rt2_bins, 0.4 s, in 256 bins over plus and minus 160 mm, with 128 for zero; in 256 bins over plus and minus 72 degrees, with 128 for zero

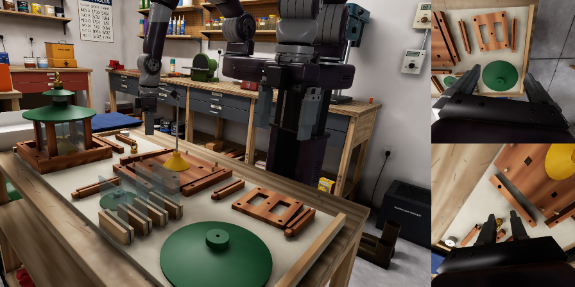R 429 -192 906, 0 -1 -100, 43 90 0, 32. L 382 345 1047, 0 0 -100, 0 100 0, 94. Base. Camera 810 690 1175, -58 -75 -31, -80 59 7

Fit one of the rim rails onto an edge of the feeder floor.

0 140 147 115 128 129 170 168 128 128 128 128 128 128 0 128 128 128
